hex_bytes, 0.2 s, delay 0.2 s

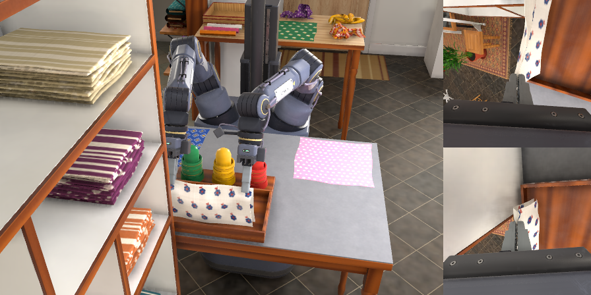R -153 786 1037, -10 88 -46, 18 47 86, 2. L 52 784 994, -10 88 -46, 18 47 86, 2. Base. Camera 940, -1 55 84, 100 2 0

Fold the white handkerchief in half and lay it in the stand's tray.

8067FD800800800800FFF8077FF806800800800FFF800800800
